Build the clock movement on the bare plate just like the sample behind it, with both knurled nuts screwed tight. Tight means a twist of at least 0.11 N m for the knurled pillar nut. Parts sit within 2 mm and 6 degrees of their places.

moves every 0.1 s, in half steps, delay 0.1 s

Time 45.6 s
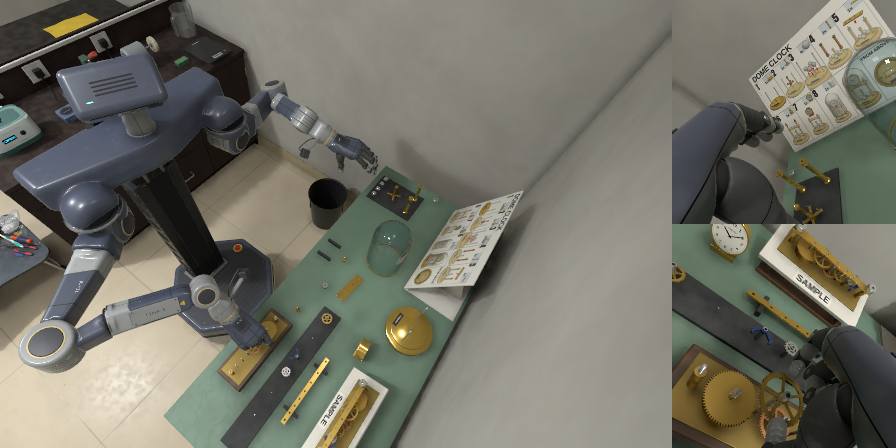C558 R464752310506600499580495441024t517520606i517573608m506545563r490543556l478542551e371688287 L535712437540591496415539535096t515512623i521394624m504394625r487393622l472396602e460703516

R498502499
R498504499
R498506501
R498506501
R498506501
R498506501
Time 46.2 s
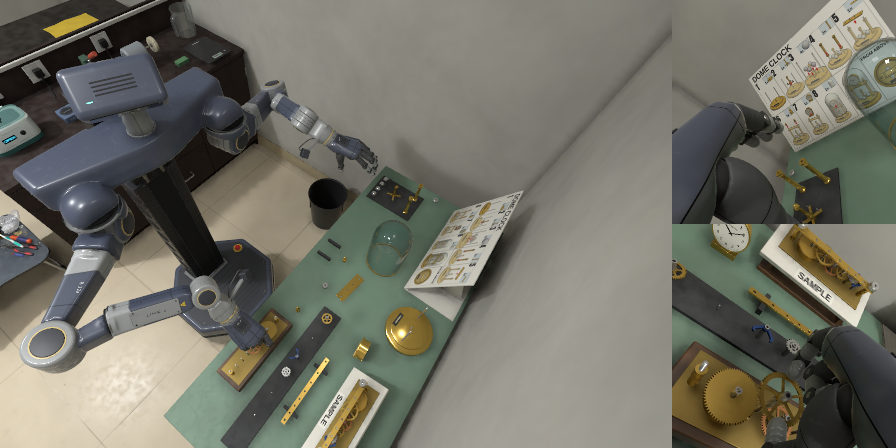C558 R463753310506600499580495441024t517520606i517573608m506545563r490543556l478542551e371689287 L535712437540591496415539535096t515512623i521394624m504394625r487393622l472396602e460703516

R498508499
R498506501
R498504501
hold
hold
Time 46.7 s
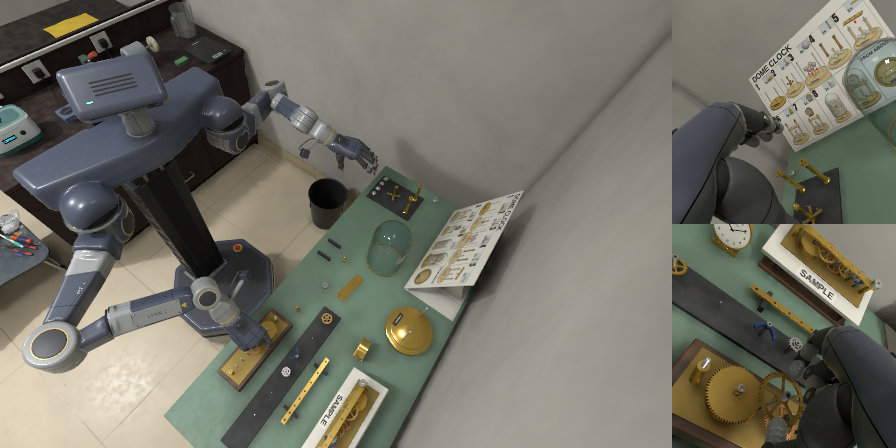C558 R463755310506600499580495441024t517520606i517573608m506545563r490543556l478542551e371690287 L535712437540591496415539535096t515512623i521394624m504394625r487393622l472396602e460703516

hold
R498508501
R498520501t499503500i501494497
R498524501
R498524501
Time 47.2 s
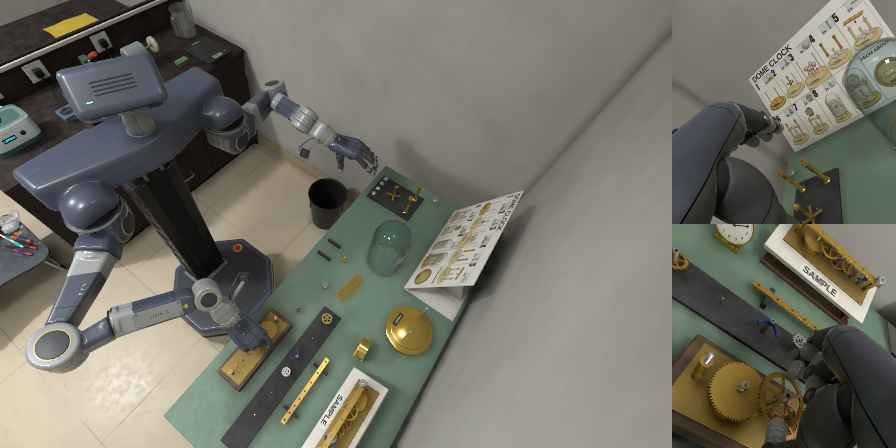C558 R463759310506600499580495441024t517519607i517573607m506545563r490543556l478542551e371693288 L535712437540591496415539535096t515512623i521394624m504394625r487393622l472396602e460703516

R498522501
R498520501i500496499e504508501
R498512499t500501500i500499500
R498504499t500499500i500501500
Rt500497500i500502500
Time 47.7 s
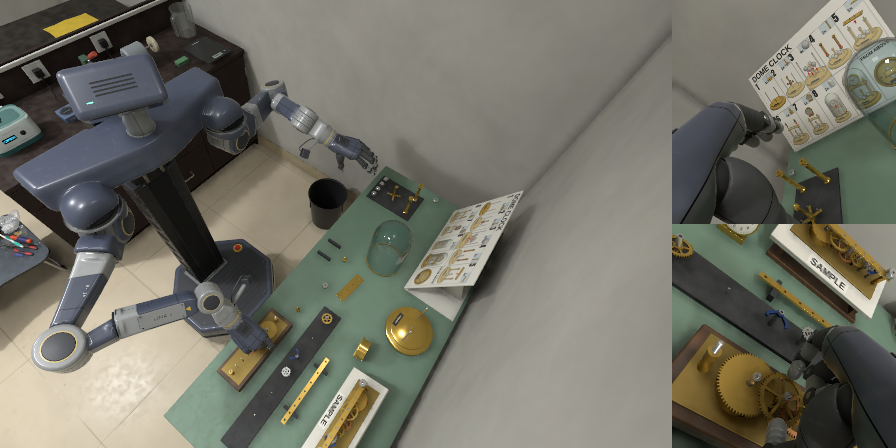C558 R463763310506600499580495441024t517519607i517573608m506545563r490543556l478542551e372695288 L535712437540591496415539535096t515512623i521394624m504394625r487393622l472396602e460703516

R498500501t498496501i500504500
Rt499493504i499507504m500499503r500499502l500499501
Rt499495504m500500506r501497503l501498505
Ri499504503m500500506r500498506l500499503
Ri499501501m500500506l501498503
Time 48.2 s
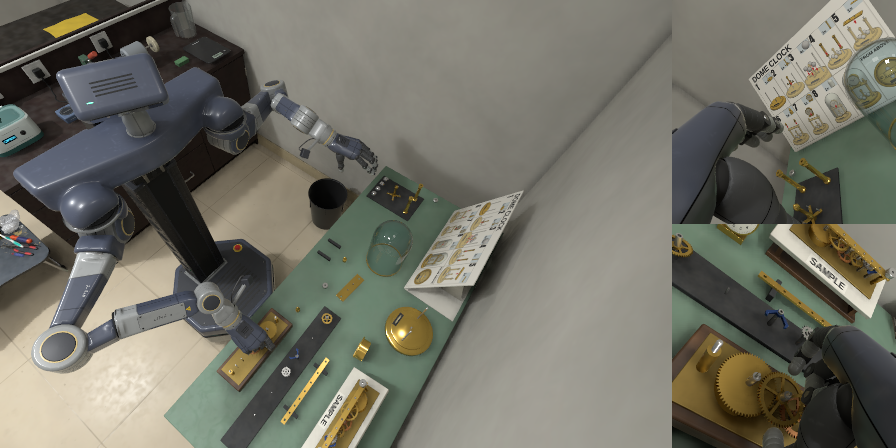C558 R463763310506600499580495441035t515512611i516580611m506544567r490540559l478540554e372695288 L535712437540591496415539535096t515512623i521394624m504394625r487393622l472396602e460703516

Rm500499505r500500503l501498503
Rm500499504r500500502
Rr500500502l500500502
Rr500500502l500500502
R498494501r500500502
R498474501r500500502l500500501
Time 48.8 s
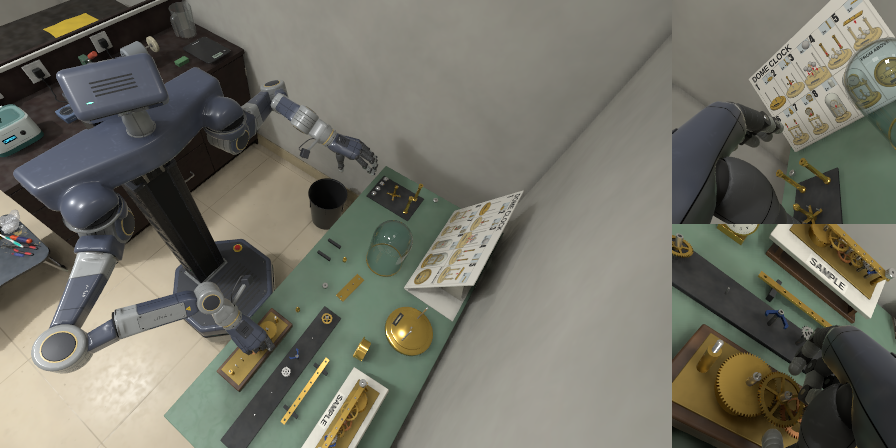C558 R463763310506600499580495441035t515512611i515581612m506543574r490540564l479539558e372695288 L535712437540591496415539535096t515512623i521394624m504394625r487393622l472396602e460703516

R502452501t501505496i501496496
R519444509t500503500i500498500e525462499
R545446518501500502500t500505500i500496500m500500498r500501498l501501498
R573468528t500500499i500501500m500500501r500501500l501501500
R594492536501500504500t500502498i500498498m500501500r500500499e606502520
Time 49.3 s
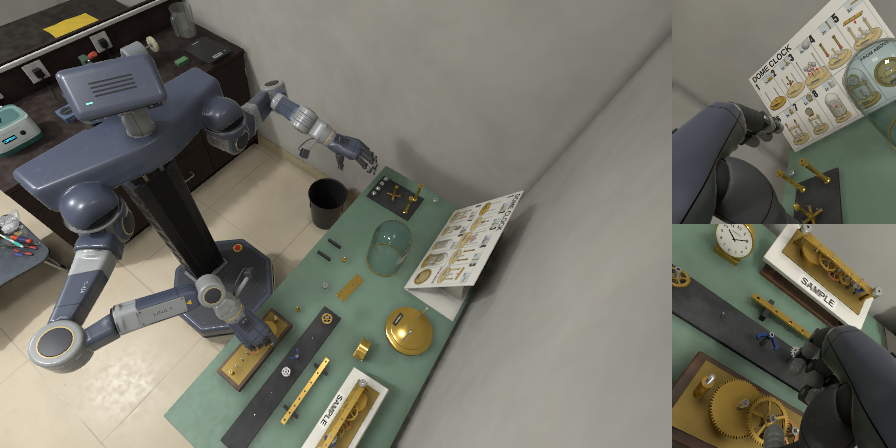C558 R468752312505600499580495441030t515516610i515578611m506543573r490540566l479539559e377688288 L534712437540591496415539535096t515512623i521394624m504394625r487393622l472396602e460703516

R602502540t500503498i500497498m500500497r500500497l500500498e611506529
R602502540501500502500t501501498i501499498m500500501r500499501l500500501e608506539
R600502541499498502500t500499500i500501500m500500501r500500501e602506549
R598504540499498502500t500499499i500501499m500500503r500500502l500500502e596508555
R592516535501500502500r500500501e587518560
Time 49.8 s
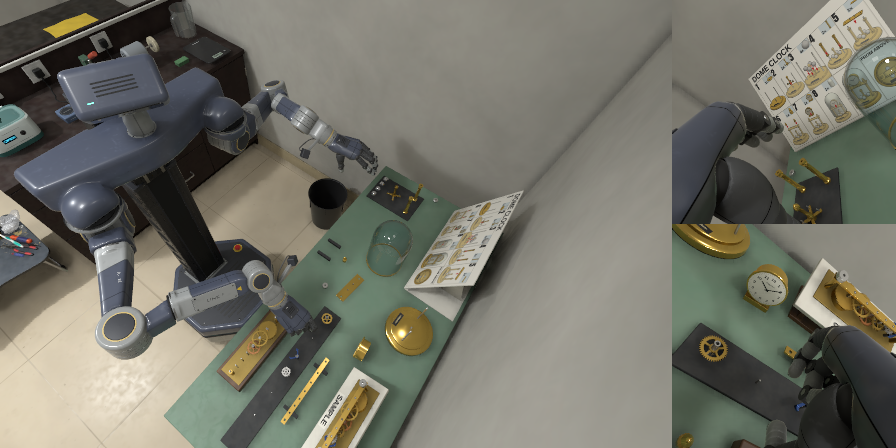C558 R496752322502600500581499441027t516518607i516576608m506543573r490540565l479539559e406689297 L535712437540591496415539535096t515512623i521394624m504394625r487393622l472396602e460703516

R580530530e574524559
R552542520
R521544506
R504528499499500498500
hold
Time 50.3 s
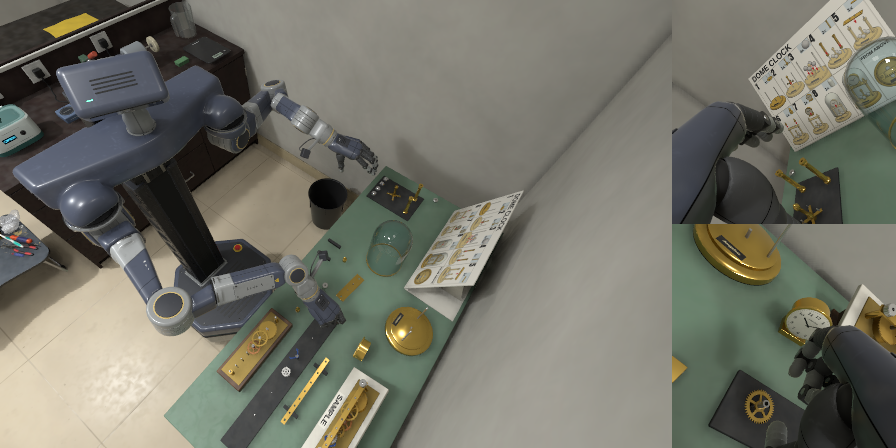C558 R514761329500600501581501441027t516517607i516576608m506543575r490540566l479539560e422696309 L535712437540591496415539535096t515512623i521394624m504394625r487393622l472396602e459703516

hold
hold
R498518501
R498538499498500501500
R496544499
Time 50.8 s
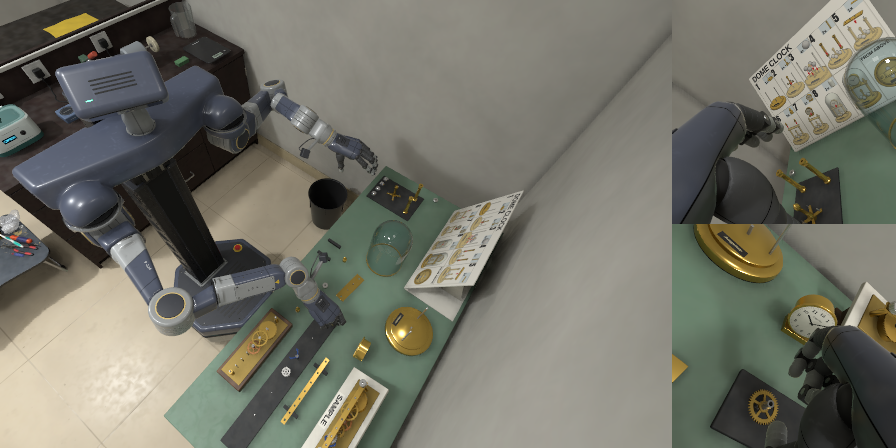C558 R514763329500600500581500441027t516517607i516576608m506543575r490540566l479539560e422697309 L535712437540591496415539535096t515512623i521394624m504394625r487393622l472396602e459703516

R496534499
R496524499
R498512499
R498504501
hold
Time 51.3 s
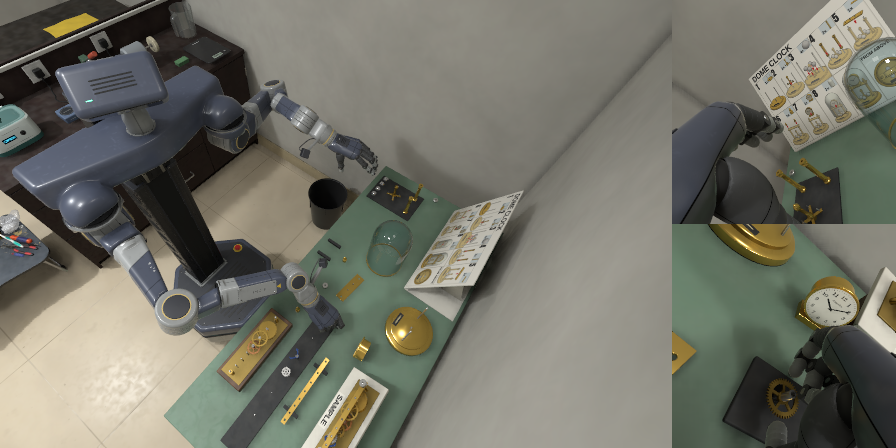C558 R514771329500600499581500441027t516517607i516576608m506543575r490540566l479539560e422702311 L535712437540591496415539535096t515512623i521394624m504394625r487393622l472396602e459703516

Rt501505500i501496500
Ri501495500
Ri501495500
Ri500495500
Rt500501500i500495500
